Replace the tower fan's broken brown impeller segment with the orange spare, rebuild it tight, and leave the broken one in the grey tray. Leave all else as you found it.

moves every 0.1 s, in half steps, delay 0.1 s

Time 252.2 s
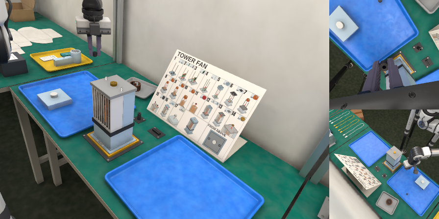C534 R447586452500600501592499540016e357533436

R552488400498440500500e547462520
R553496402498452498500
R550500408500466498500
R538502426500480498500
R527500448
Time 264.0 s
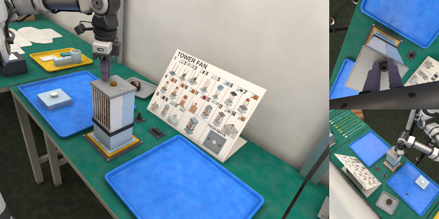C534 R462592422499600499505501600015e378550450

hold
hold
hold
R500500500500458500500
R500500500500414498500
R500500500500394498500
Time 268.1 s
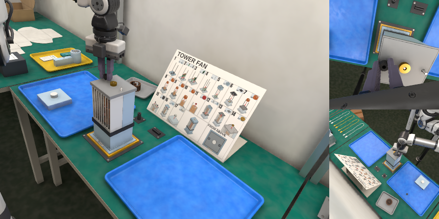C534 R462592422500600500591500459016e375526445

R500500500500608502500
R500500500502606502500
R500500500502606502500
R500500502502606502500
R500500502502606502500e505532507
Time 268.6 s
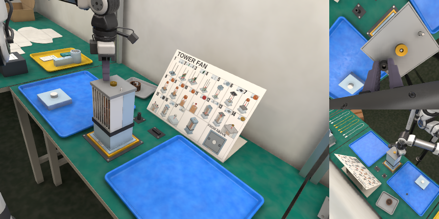C534 R462592422500600500518499402016e375534447

R500500500502606502500
R500500500502608502500
R500500500502608502500
R500500500502606502500
R500500500502606500500
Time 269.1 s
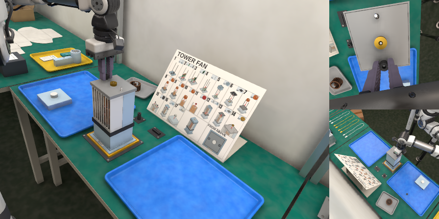C534 R462592422500600499429500430016e376541449

R500500500502606500500
R500500500502606502500
R500500500502606502500e498492500
R500500500502606500500
R500500500502606502500e502502502
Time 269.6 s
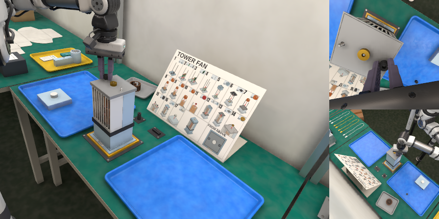C534 R463592422500600500402500518016e377545449

R500500500502608502500
R498500500500608502500e504508501
R498500500500606502500e498484498
R498500500502606502500
R498500500502600502510
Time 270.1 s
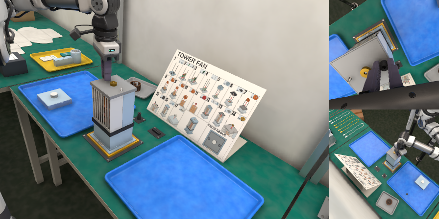C534 R463592422500600499459501591016e377546449

R498500500502564502500
hold
R500500500
R502500500500500500500
hold
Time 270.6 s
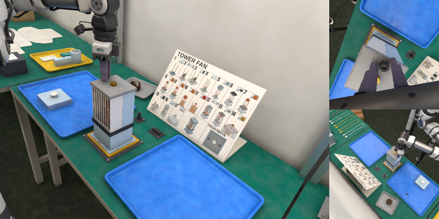C534 R462592422500600500505500600026e377547449

R500500500
hold
hold
R500500500500454500500
R500500500500408500500
R500500500500386500500
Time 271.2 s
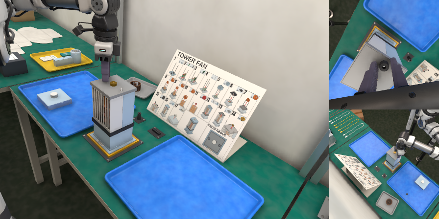C534 R462592422500600500483500599026e377546449

R500500500500384498500
R500500500500384498500
R500500500500386498500
R500500500500386500500
R500500500498384500500
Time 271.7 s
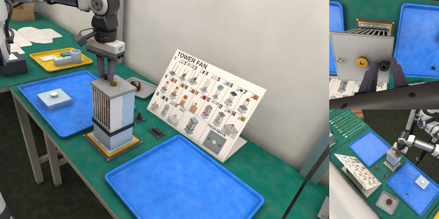C534 R462592422500600500407500536026e376539448

R500500500498384498500
R500500500500386498500
R500500500500386500500
R500500500500384500500
R500500500500384498500
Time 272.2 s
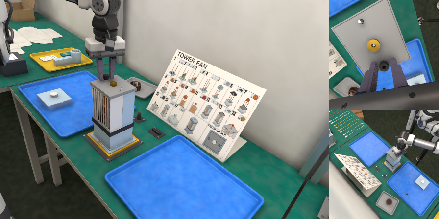C534 R462593422500600500422500437026e376530447

R500498500500386498500
R500498500500386498500
R500500500500384500500
R500502500500384500500e500490498
R500500500500386498500
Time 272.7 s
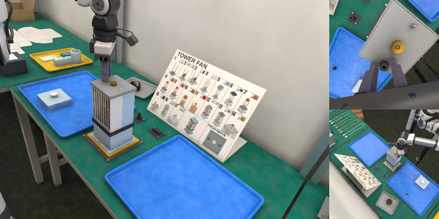C534 R462592422499600500515500401026e376521444

R500500500500386498500e497494496
R498500500500384500500e498506502
R500500500500384500500
R500500500500386498500e500502500
R500500500500386498500e498506500
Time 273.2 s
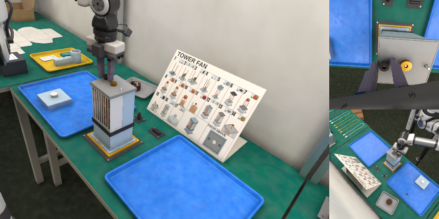C534 R462592422500600500593500463026e376520444

R500500500500392498474
R500500500500432500500
hold
R500500500500500500500
R500500500500506500500
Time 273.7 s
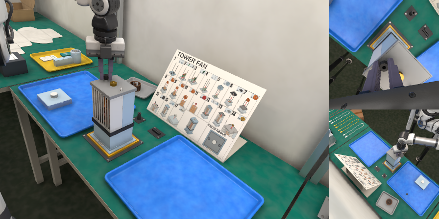C534 R462592422500600500597500523015e376518443

R500500500500508500500
R500500500500516500500
R500500500500552500500e499524508
R500500500500590500500
R500500500500610502500
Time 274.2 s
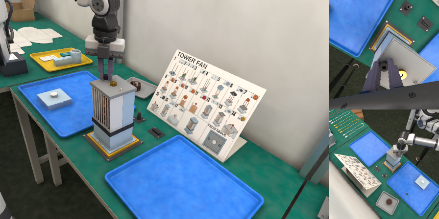C534 R462593422500600500600500495015e376521444

R500500500500612502500
R500500500500612502500e500540512
R500500500500614502500
R500500500500614502500
R500500500502614502500
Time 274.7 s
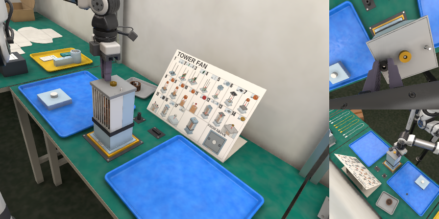C534 R462593422500600499548499412015e375531447

R500500500502614502500
R500500500502614502500
R500500500502614502500
R500500500502614502500e505532507
R500500502502614502500
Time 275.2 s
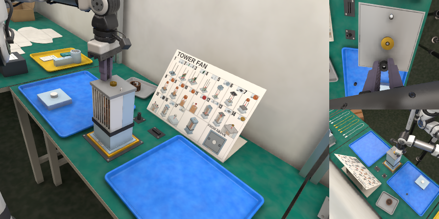C534 R462593422500600499450499414015e376538448

R500500502502612502500
R500500500502612500500
R500500500502614500500
R500500502502614500500
R500500502502614500500e498492498
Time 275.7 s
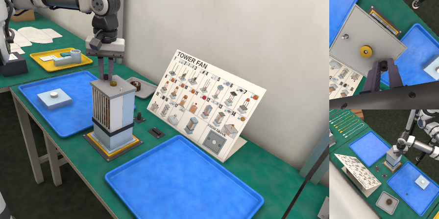C534 R462593422500600499400500498015e377545449

R500500502502614500500
R500500500502614500500
R500500500502612500500
R500500500500612500500
R500500502500614500500
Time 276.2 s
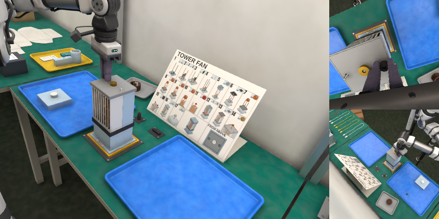C534 R462593422500600500446500584015e378547449

R500500502500606500510
R500498500500568500500
hold
R500498500500504500500
R500500500
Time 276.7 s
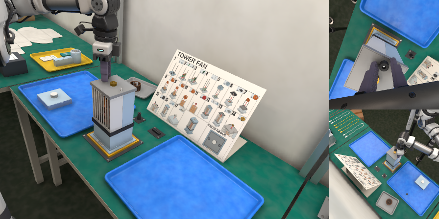C534 R462593422500600500505500600025e378551450

hold
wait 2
R500500500500454500500e489448495
R500500500500408500500
R498500500500386500500
R500500500500386498500
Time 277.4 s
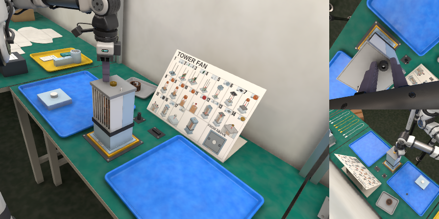C534 R462593422500600500473500596025e377543449

R500500500500386498500
R500500500500386500500
R500500500500384500500
R500500500500384498500
R500500500500384498500
